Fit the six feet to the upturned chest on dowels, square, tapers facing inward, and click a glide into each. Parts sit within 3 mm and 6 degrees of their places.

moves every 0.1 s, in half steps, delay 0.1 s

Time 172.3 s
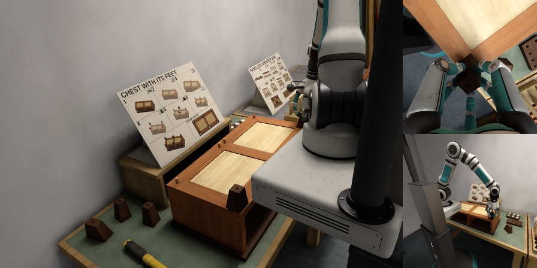C527 R589625512486599498558510581031t500473646i523492645m512518645r490518645l478492646e580490445

hold
hold
R502514499
R502504499
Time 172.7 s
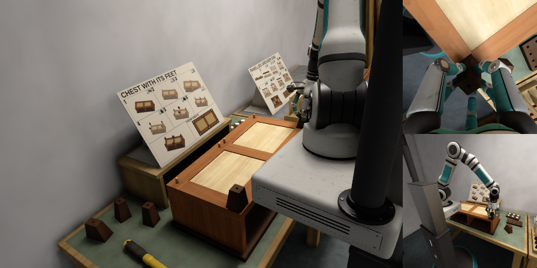C527 R589625511486599498558510580029t500474645i523493645m509519644r495519644l478494645e580490445

R500498500
R500494500
hold
R502494499
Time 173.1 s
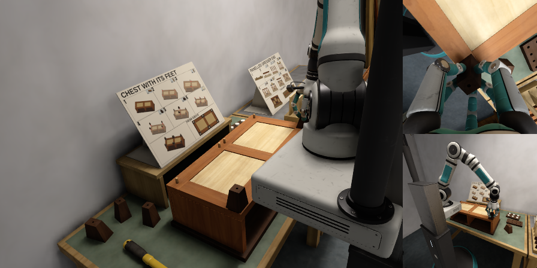C527 R589625511486599497558511581029t500474645i523494645m508520645r495520644l478494646e580490444

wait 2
Rt500518492i478507488m489480487r510480487l524507486
Rt500501500i499500500m500499500r500499500l501500500
Rt500499500i501500500m500501500r500501500l499500500
Rm501501500r499501500
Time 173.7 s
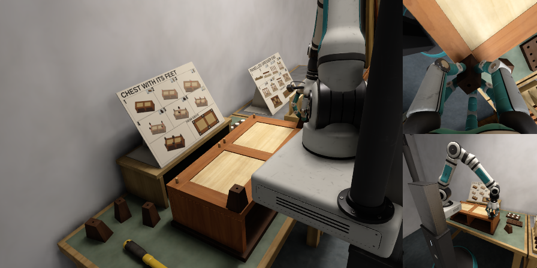C527 R589625511486599497558510581033t500472646i525493646m509521645r495521645l476493647e580490444

Rt500500499i500500499l500500499
Rt500500499i500500499m501501499r499500499
Rt500497499i502499499m502503499r498503499l497499499
Ri503499500m502503500r498503500
hold
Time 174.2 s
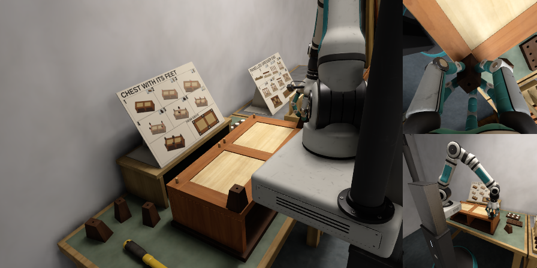C527 R589625511486599497558510581036t500470645i527493645m510522644r493522644l475493646e580490444

Rm504503502r495503502l496498501
R499492498t500500501i501499501m505502501r492503502
R499478498i501498501m506502501r491502502l497498501
R496462498t500496501i505497501m507504501r491504501l494497501
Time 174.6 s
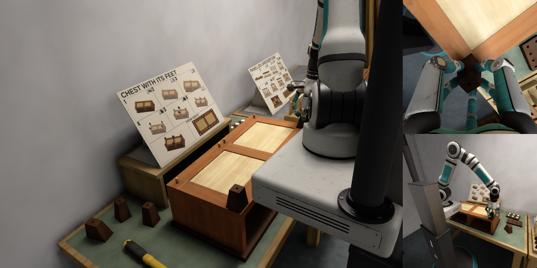C527 R589623511486599497558510581043t500468646i529492645m515525646r487525646l471491646e580489443

R492450496t500495501i506497501m506504501r493504501
R472450483500496500500
R445460467500492500500t500498500m502502500
R418472452500488500500i501500500
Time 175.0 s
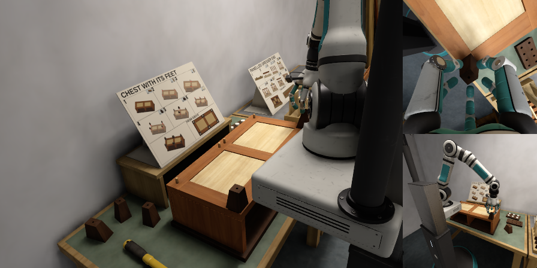C527 R582613508486599497556510582056t500464647i534489647m521529647r479529647l466489647e576485433

R401482439500484500500r499500500
R395488431500480497500
R393492428502478499500
R393496425500478500500
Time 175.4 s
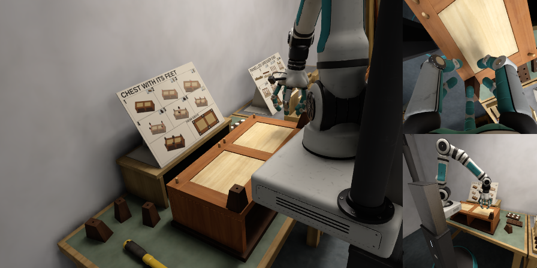C527 R563610496489599496546508589057t500464646i535489646m521529646r479529647l466489647e570481419

R396500426498476501500
R396500426498474501500
R396502426498474501500
R396502426498474501500
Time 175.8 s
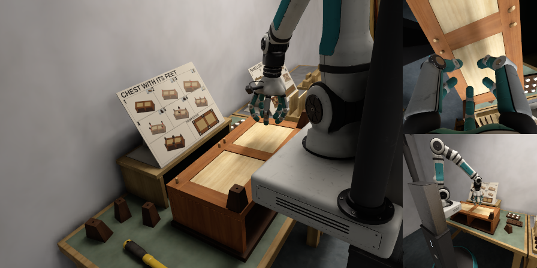C527 R537610477491599494526508596057t500464646i535489646m521529646r479529647l466489647e569480409

R396502428498472501500
R394502430498470501500
R391504432498470501500
R389504436498470501500
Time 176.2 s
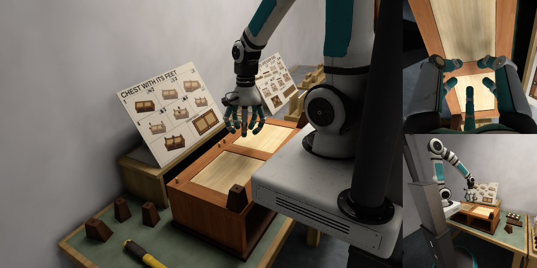C527 R514611461493599492505508600057t500464646i535489646m521529646r479529647l466489647e567480409

R389504439497470502500
R385502444498470504500
R381502449498470504500
R379504456497470502500
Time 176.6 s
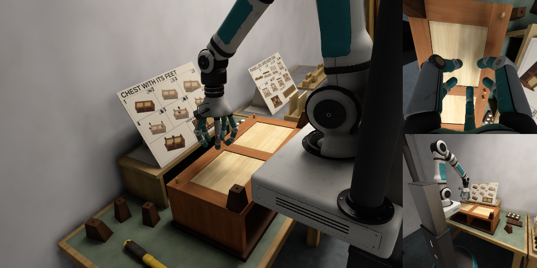C527 R489611448495599491482508598057t500464646i535489646m521529646r479529647l466489647e556482414

R378504462497470502500
R374506470497470502500
R373508478497470502500
R374514490497472502500
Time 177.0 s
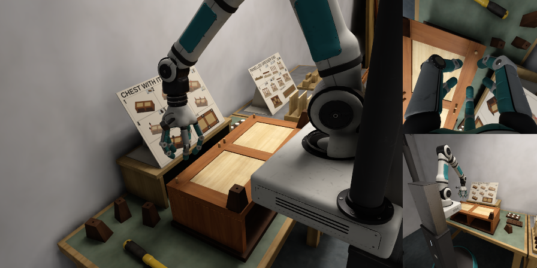C527 R465613441497599488463510592057t500464646i535489646m521529646r479529647l466489647e537488418

R374520500497474502500
R375528507497474502500
R379534516498476504500
R384544522498478504500
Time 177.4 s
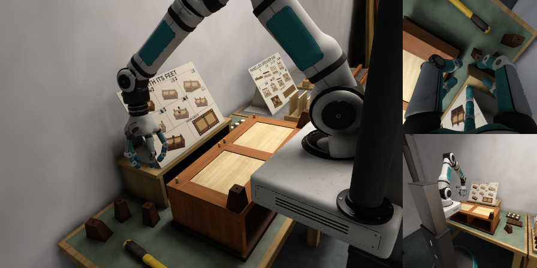C527 R437618441500599486445512583057t500464646i535489646m521529646r479529647l466489647e515501423

R392556529498480504500
R406570531498482504500
R423582531498484504500
R444586525500486503500
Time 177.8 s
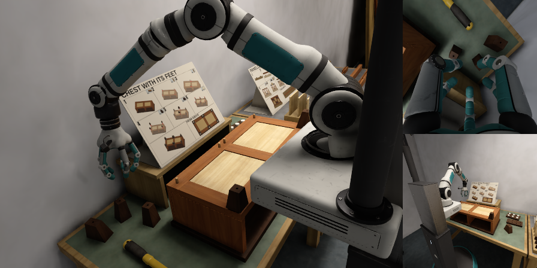C527 R412634447501599484432512572057t500464646i535489646m521529646r479529647l466489647e498524429

R466582518500490503500
R486570511
R498556507
R501540504
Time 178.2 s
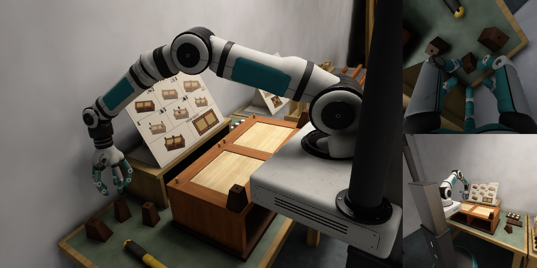C527 R407648450501599484429512569057t500464646i535489646m521529646r479529647l466489647e491538431

R502524503
R503512500
hold
hold
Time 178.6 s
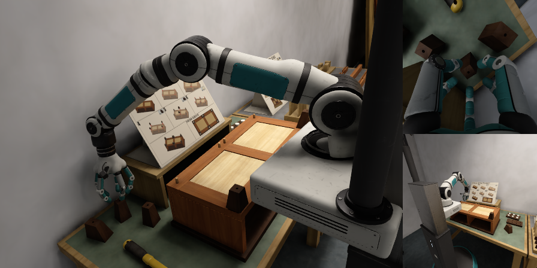C527 R407653450501599484429512569057t500464646i535489646m521529646r479529647l466489647e491540432

hold
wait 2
R505498504
hold
hold
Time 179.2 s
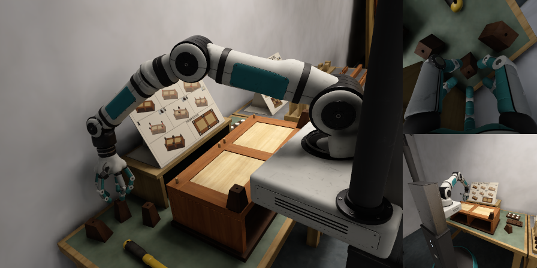C527 R407653450501599484429512569057t500464646i535489646m521529646r479529647l466489647e491540432

hold
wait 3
R503514500
R503530500
R503540500
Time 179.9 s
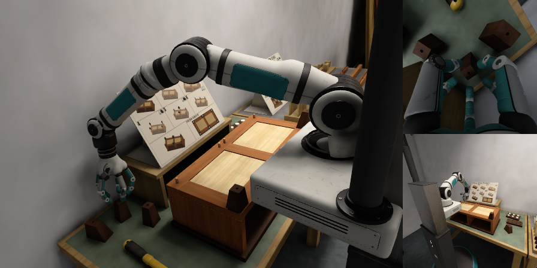C527 R407658450501599484429512569057t500464646i535489646m521529646r479529647l466489647e490542432

R503542500
R503538500
R502530499t500501500i499500500m499499500r501498500l502501500
R503520500t500505500i495501500m497496500r503496500l505502500
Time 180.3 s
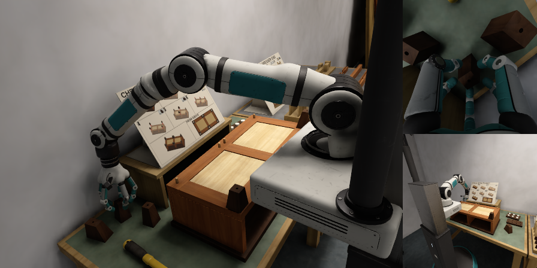C527 R407666450501599484429512569056t500464646i534489646m521529646r479529647l466489647e488548433

R503512500l505502500
Rt500505500i496502500m497496500r503496500l506502500
R504500499t500505500i495502500m497496500r503496500l506502500
Rt500505500m497496500r503496500l506502500
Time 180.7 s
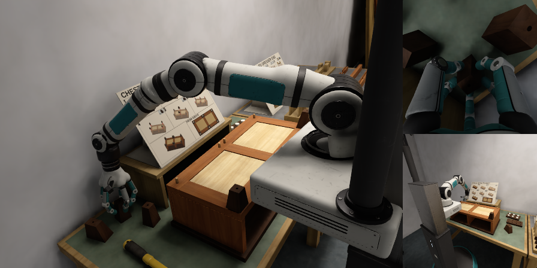C527 R407667450501599484429512569045t500470646i530491647m518525647r482525647l472491647e488550433

Rt500505500i495501500m497496500r503496500l506502500
Rt500505500i495501500m497496500r503496500l506502500
Rt500499500i495501500m500499500r501499500l506502500
Rt500504498i495502498m497495498r504494497l506502497
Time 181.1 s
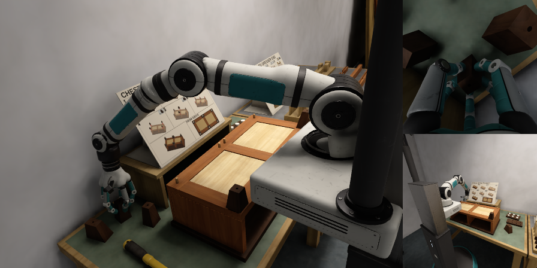C527 R407667450500599484429512569039t500472647i526491647m516523647r484523648l477493648e488550433

Rt500512494i484505491m490486491r510485491l517505490
Rt500520490i474509484m484478485r516477484l526508483
Rt500522489i471509482m484476483r516475483l529509481
R502496499m487477485r513476484
R502490499m490477486r510477485
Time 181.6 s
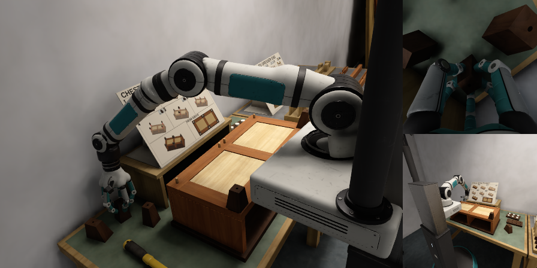C527 R407668450501599484429512569032t500474646i524492646m511520645r489520645l478493646e488550433

R503480500t500521489r510476486
R503470500m491477487r509476486
R503462500
R503460500m492476486r508475485l528508481
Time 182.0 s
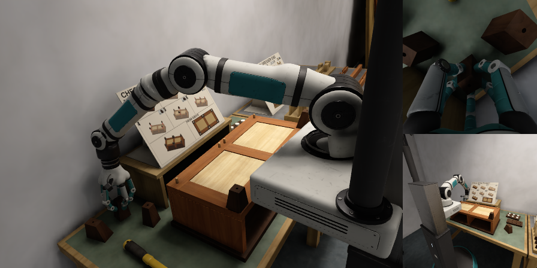C527 R407662450500599484429512569032t500474646i524492646m511520645r489520645l478493646e489546432

R503464500
R501476502m493476486
Rm494476486r507475485
hold
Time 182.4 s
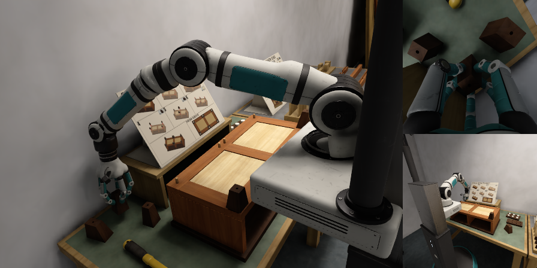C527 R407657450500599484429512569032t500474646i524492646m511520645r489520645l478493646e490543432

Ri472508482m495475486r506474486
R504496499
R504482499m496475487r505474486l529508481
R504464499
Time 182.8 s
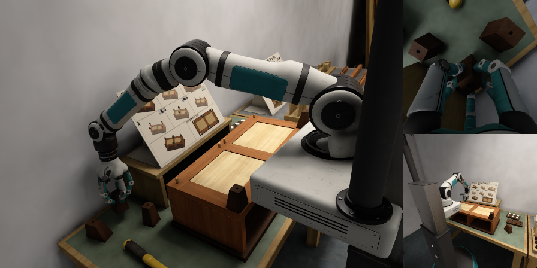C527 R407656450501599484429512569032t500474646i524492646m511520645r489520645l479493646e490542432

R510434497t500521488i472509482m497475487r504474486
R519408496
R532392493500498500500r503474486
R550390490
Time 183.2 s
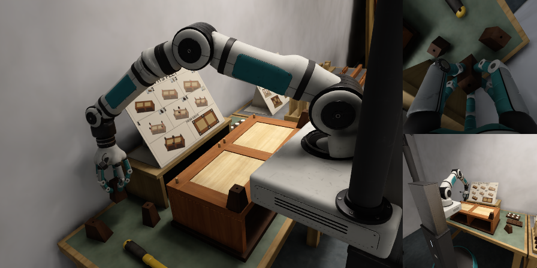C527 R412635449500599484428511569032t500474646i524492646m511520645r489520645l479493646e496527430

R568392487500498500500i471509481m498475487r502474487l529509480
R580400487
R593412487499496498500m499475488r501474487
R603422490
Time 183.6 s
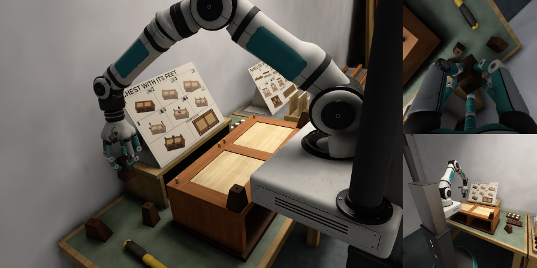C527 R430615446500599484427511567032t500474646i524492646m512520645r488520645l479493646e512505426

R612434498499496498500
R619444505t500522488i471510481m500475488r500474487
R622456516500498497500
R622464528500496497500m501474488r499474488l529510480
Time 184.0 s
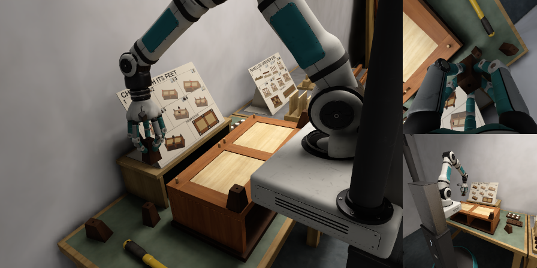C527 R456604448501599484426511566032t500474646i524492646m512520645r488520645l479493646e532490422

R620476542
R617484555499496498500
R611492567
R604496577502496499500
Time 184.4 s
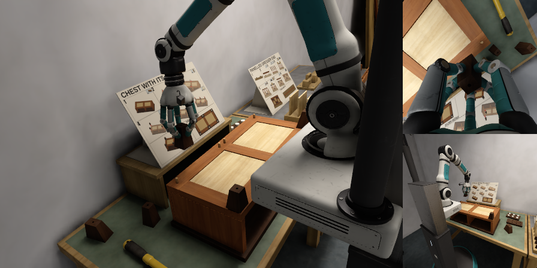C527 R480601461501599484424511564032t500474646i524492646m512520645r488520645l479493646e548484420

R595500589502496499500
R589502598500496497500
R580502605500496497500
R575502609
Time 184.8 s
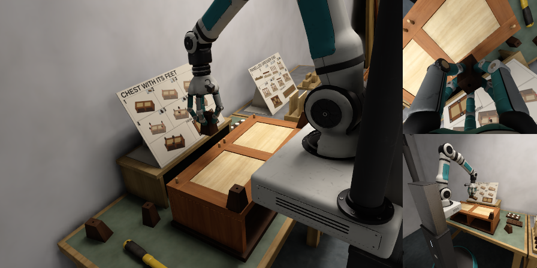C527 R498601482502599484422512562032t500474646i524492646m512520645r488520645l479493646e552484425

R570502613502496499500
R567502615
R562504616500498500500i470509480m501475489r499474488l530509480
R559506618502496499500
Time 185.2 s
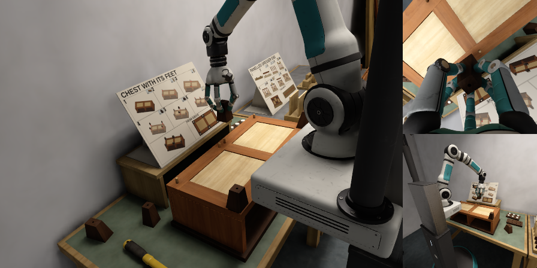C527 R512602507502599483421512560032t500474646i524492646m512520645r488520645l479493646e552488437

R559506618
R558508617502498499500
R560510615
R560514613502498499500
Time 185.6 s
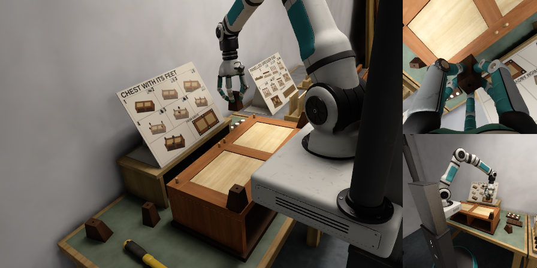C527 R523603529503599483420512559032t500474646i524492646m512520645r488520645l479493646e553497454

R556520603
R549524588503498500500
R537530562
R525534536
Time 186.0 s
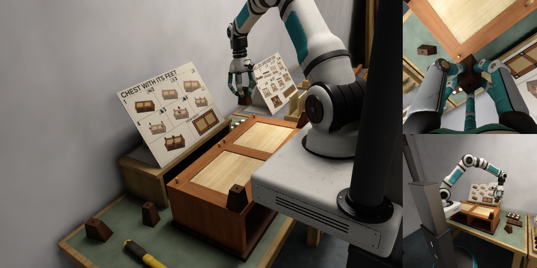C527 R534610550503599484419512558032t500474646i524492646m512520645r488520645l479493646e555508467

R511528514
R502520503
R499512498500500500500
R500506497
